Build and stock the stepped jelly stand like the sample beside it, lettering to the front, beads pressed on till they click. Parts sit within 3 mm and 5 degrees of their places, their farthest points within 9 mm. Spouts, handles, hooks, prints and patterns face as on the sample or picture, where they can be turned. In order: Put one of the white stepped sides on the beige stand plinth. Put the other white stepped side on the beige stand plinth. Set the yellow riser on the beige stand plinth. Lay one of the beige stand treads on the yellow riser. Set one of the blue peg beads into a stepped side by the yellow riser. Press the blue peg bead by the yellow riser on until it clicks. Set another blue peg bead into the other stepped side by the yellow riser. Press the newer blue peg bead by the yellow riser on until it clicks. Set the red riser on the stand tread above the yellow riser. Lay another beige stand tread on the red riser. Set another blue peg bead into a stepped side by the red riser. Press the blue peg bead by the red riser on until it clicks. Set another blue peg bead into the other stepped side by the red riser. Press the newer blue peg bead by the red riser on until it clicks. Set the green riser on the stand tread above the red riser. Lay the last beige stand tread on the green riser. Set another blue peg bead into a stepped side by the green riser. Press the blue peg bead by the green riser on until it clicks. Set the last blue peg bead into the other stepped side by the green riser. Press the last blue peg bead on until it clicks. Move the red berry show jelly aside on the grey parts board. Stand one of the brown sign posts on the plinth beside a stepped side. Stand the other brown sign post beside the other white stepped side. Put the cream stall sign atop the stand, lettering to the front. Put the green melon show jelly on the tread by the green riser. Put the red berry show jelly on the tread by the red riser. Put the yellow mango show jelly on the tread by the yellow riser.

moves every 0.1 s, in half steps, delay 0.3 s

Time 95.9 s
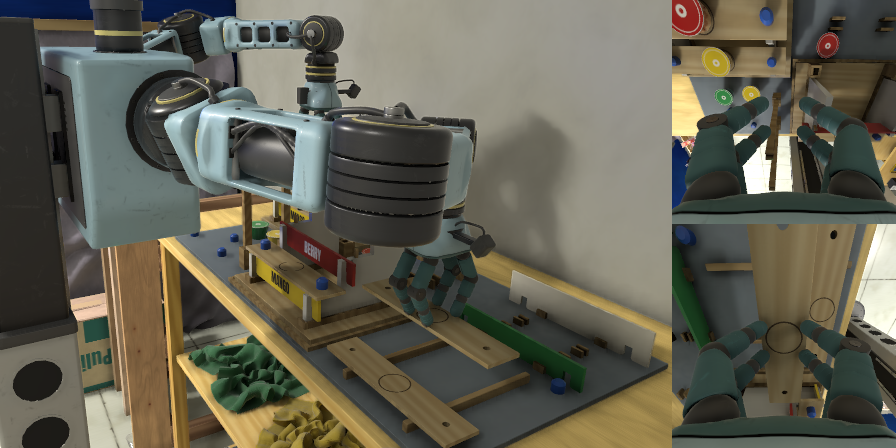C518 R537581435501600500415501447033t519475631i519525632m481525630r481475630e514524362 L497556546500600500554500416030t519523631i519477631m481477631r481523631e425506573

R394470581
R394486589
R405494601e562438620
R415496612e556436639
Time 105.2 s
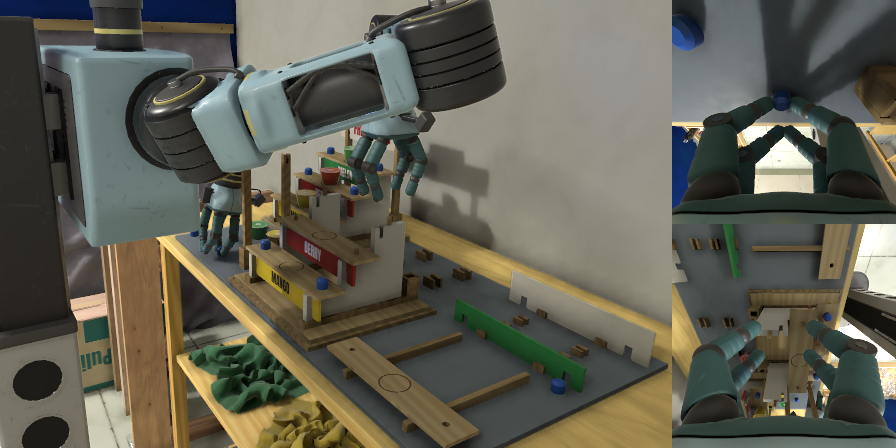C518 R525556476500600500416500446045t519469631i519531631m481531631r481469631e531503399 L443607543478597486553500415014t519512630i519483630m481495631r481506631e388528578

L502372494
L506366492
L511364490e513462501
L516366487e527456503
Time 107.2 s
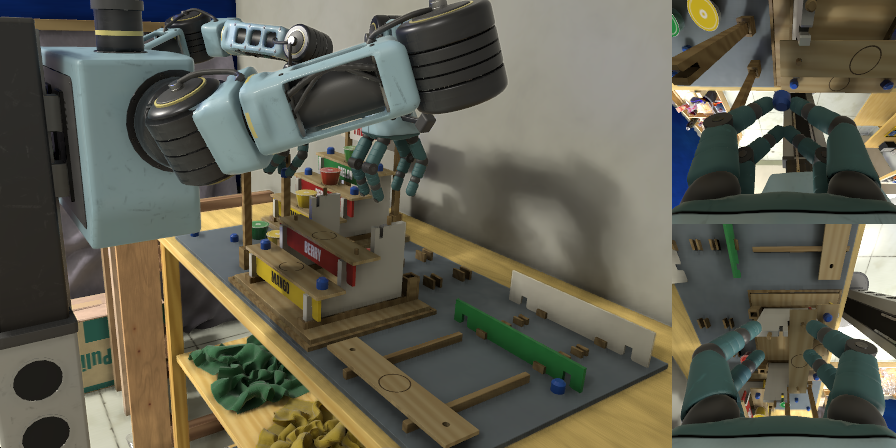C518 R525556476500600500416500446045t519469631i519531631m481531631r481469631e531503399 L481564517477596486553501415014t519512630i519483630m481495631r481506631e434507570

hold
hold
hold
hold
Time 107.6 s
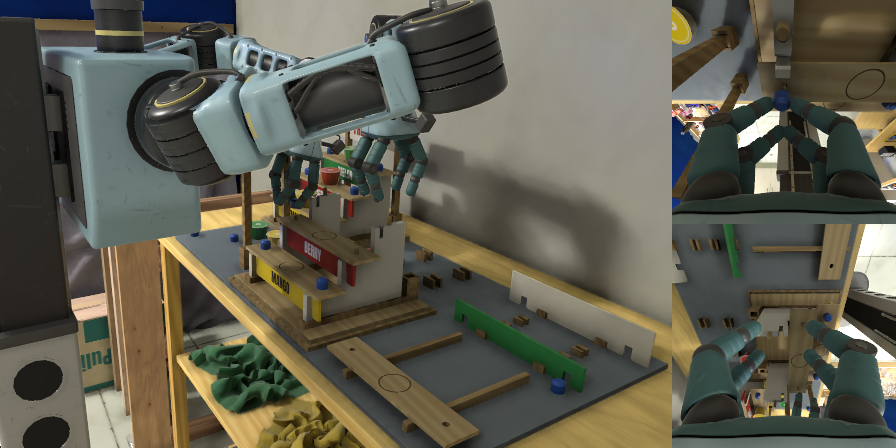C518 R525556476500600500416500446045t519469631i519531631m481531631r481469631e531503399 L484574515478596486553500415014t519512630i519483630m481495631r481506631e436511569

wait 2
L498502499
L498506499503500499500
L499510497504500500500
L499512497
L498512499
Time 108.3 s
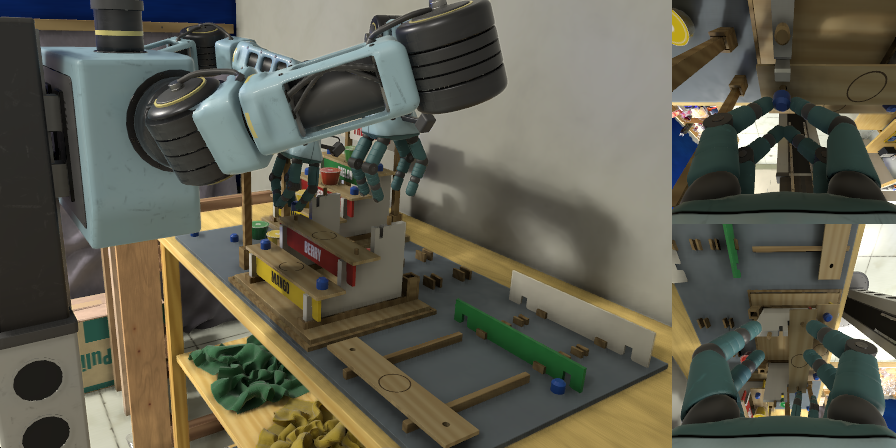C518 R525556476500600500416500446045t519469631i519531631m481531631r481469631e531503399 L484575515478597486553500415014t519512630i519483630m481495631r481506631e436511570

L498512499
L497510501
L498510499
L498510499
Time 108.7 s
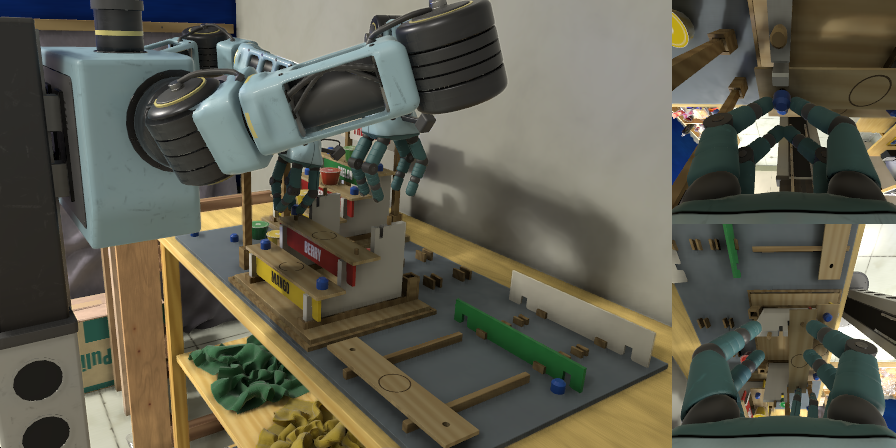C518 R525556476500600500416500446045t519469631i519531631m481531631r481469631e531503399 L484577515478597488553501415014t519512630i519482630m481495631r481506631e437512569

hold
hold
hold
L497498503t500494498i500512496m500512494r500488494
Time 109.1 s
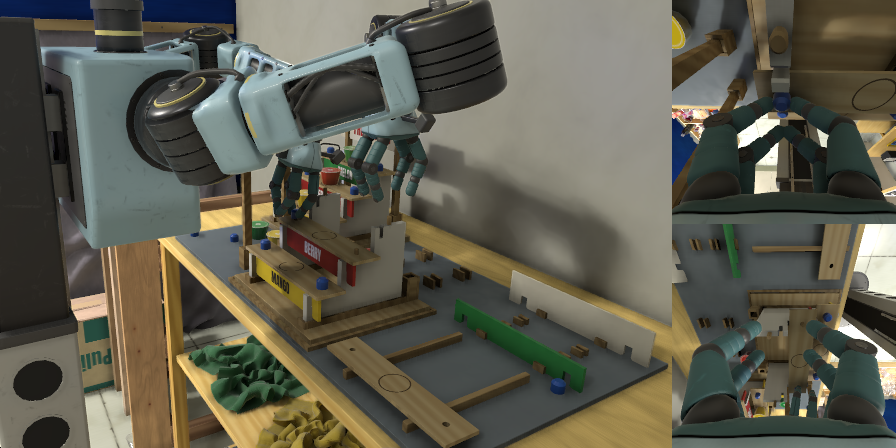C518 R525556476500600500416500446045t519469631i519531631m481531631r481469631e531503399 L484579515478597488553501415014t519512630i519483630m481495631r481506631e437513569

Lt500498499i500504499m500504498r500496498
L497496503t500501500i500499500m500499500r500501500
L497494501t500503500i500497500m500497500r500503500
L497478501t500504500i500495500m500495500r500505500e496484498
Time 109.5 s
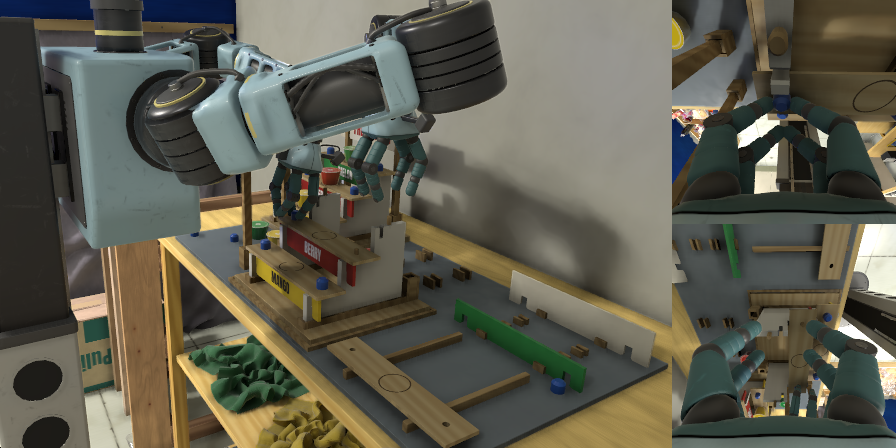C518 R525556476500600500416500446045t519469631i519531631m481531631r481469631e531503399 L484579515478597488553501416014t519513630i519483630m481495631r481506631e437513569

L497466501t500507500i500493500m500488500r500511500
L497468501t500505500i500496500r500511500
Lt500502500i500501500
L498494499i500504500
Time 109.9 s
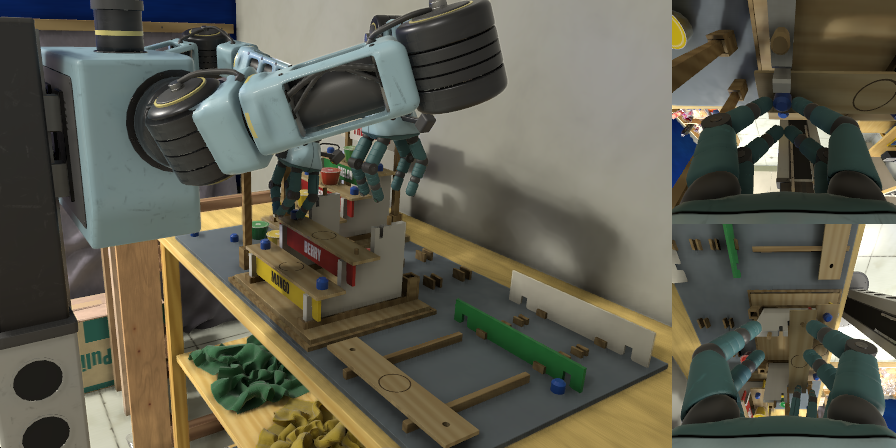C518 R525556476500600500416500446045t519469631i519531631m481531631r481469631e531503399 L484577516478597488554501416021t519516630i519479630m481491631r481509631e436511569

Lm500498500
Lt500500501
Lt500497501i500504501m500505500r500496501
L498498499t500496501
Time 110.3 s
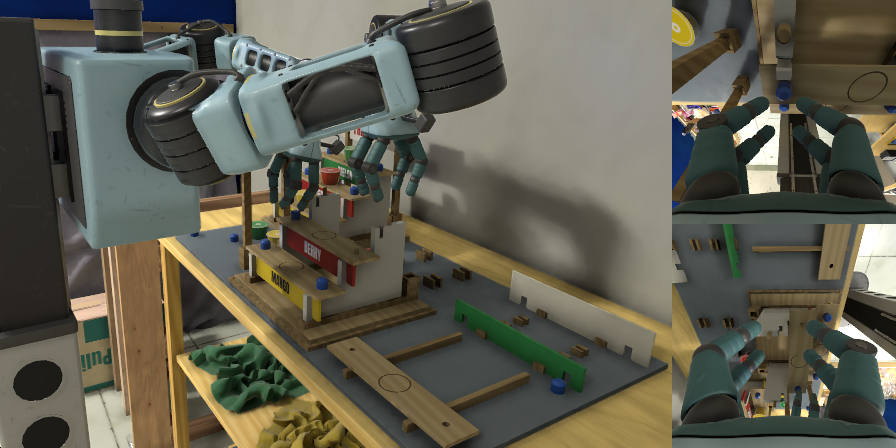C518 R525556476500600500416500446045t519469631i519531631m481531631r481469631e531503399 L484574516478597488553501416025t519520630i519478631m481481631r481519631e436510569

L499496497t500495500i500504500r500495500
Lt500494500i500505500m500505500r500494500
Lt500494500i500505500m500505500r500494500
Lt500494500i500505500m500505500r500494500
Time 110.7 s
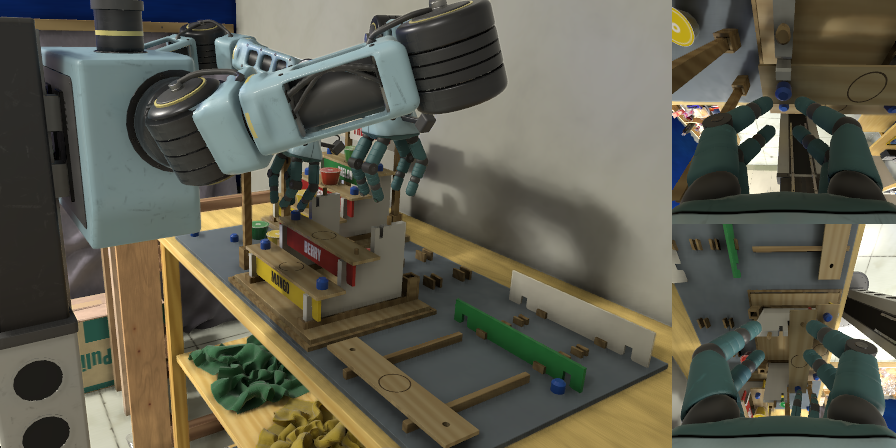C518 R525556476500600500416500446045t519469631i519531631m481531631r481469631e531503399 L484574516478597488553501416019t519517631i519482631m481485631r481516632e436510569

Lt500494500i500505500m500505500r500494500
Lt500494500i500505500m500505500r500494500
L496500498t500495500i500505500m500505500r500495500
L496502498i500505500m500504500
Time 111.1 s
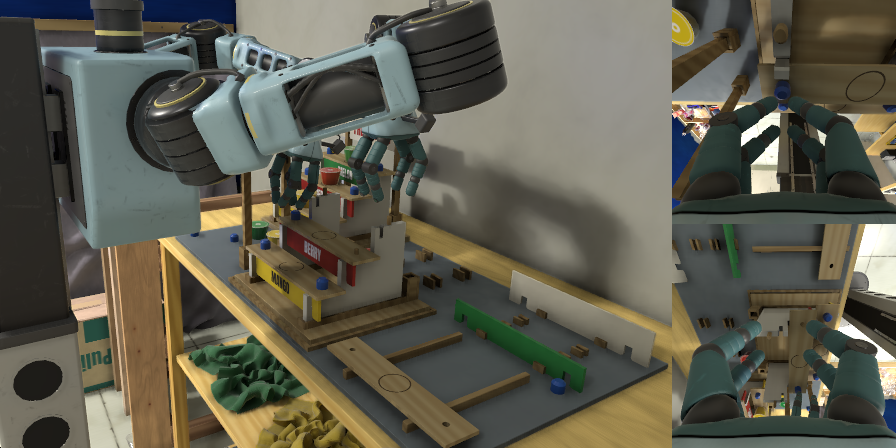C518 R525556476500600500416500446045t519469631i519531631m481531631r481469631e531503399 L484573515478597488553501415007t519510631i519487631m481490631r481510631e436509569

L498504499i500505500
L497508501t500493497i500509496m500510495r500489495
L497510501t500492496i500510495m500511494r500488494
L497512501t500497498i500503498m500505498r500494498
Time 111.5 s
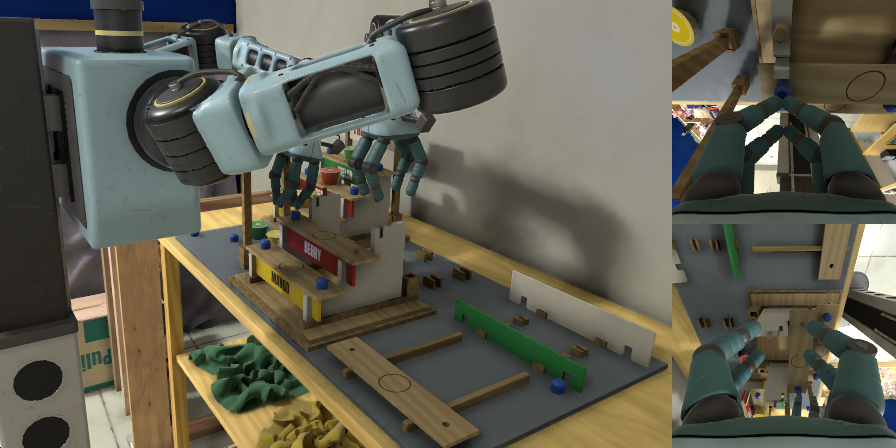C518 R525556476500600500416500446045t519469631i519531631m481531631r481469631e531503399 L484574515478597488553501416000t519505632i519491632m481493632r481507632e436510569

L498514499t500497499i500504498m500505498r500494498
L498520499t500493497i500509496m500510496r500490495
L496524498
L496526500
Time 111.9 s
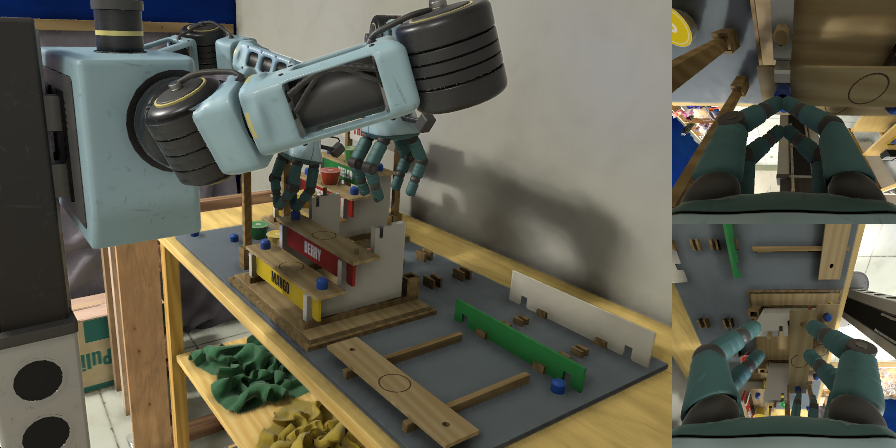C518 R525556476500600500416500446045t519469631i519531631m481531631r481469631e531503399 L484575515478597488554501416000t519505631i519492631m481494631r481506632e436510569

L496520500
L495506502
L495490502
L495488502
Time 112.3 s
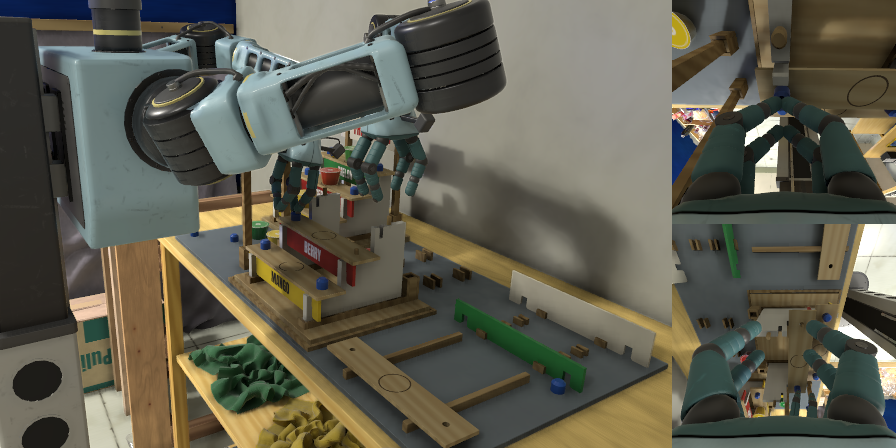C518 R525556475501600500416501446045t519469631i519531631m481531631r481469631e531503399 L484576515480597489553501416000t518504631i519491631m481494631r481505631e437510569

L496488500
Li500510496m500511495r500489495
Li500512495m500512494r500488494
Lt500493497i500513495m500513494r500487494
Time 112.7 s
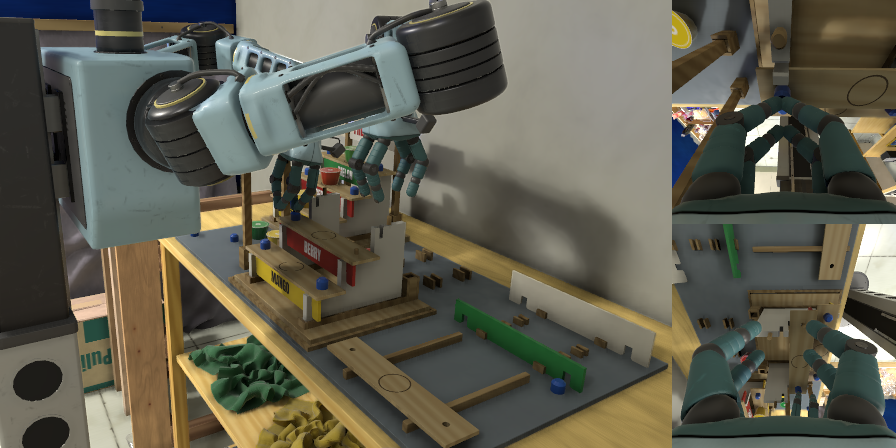C518 R526556476500600500416500446045t519469631i519531631m481531631r481469631e531503399 L484575516478597488553501416000t518503631i519492631m481494631r481505631e436510569

R501500498 Lt500493496i500513494
R509500495 Lt500500498i500506497m500506496r500494496
R521498487 L498496499t500513500i500492499m500491499r500509499
R542498472 L498482499t500520501i500483500m500481500r500519500
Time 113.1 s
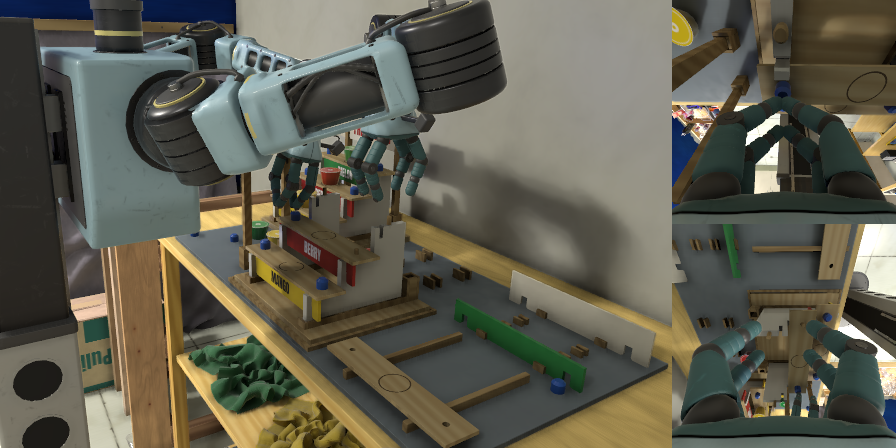C518 R525556476500600500416500446045t519469631i519531631m481531631r481469631e531503399 L484574515478597488553501416000t518504631i519492631m481494631r481505631e436510569

R563498460 L498464499t500519501i500482501m500481500r500520500
R584500447 L495436502503498499500
R598500440e491516455 L490410509503496499500i500493500m500493500
R596500439e491514461 L481390520503494497500r500503500
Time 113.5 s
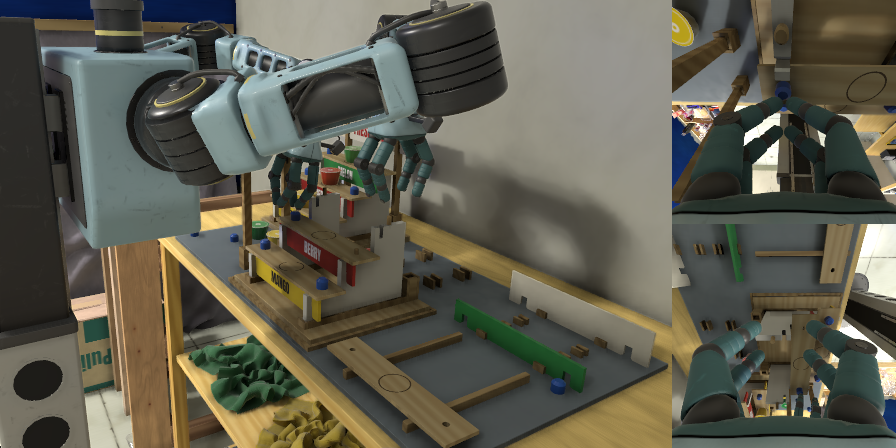C518 R530556473500600500416500446045t519469631i519531631m481531631r481469631e531505395 L484573515478597488553501415017t518518631i519484631m481484631r481515631e436509569

R586498446e493512471 L470388535503494497500
R566498459e495510481 L454406556503492497500
R544498473 L442432575503492497500
R523498486 L428468591503492497500
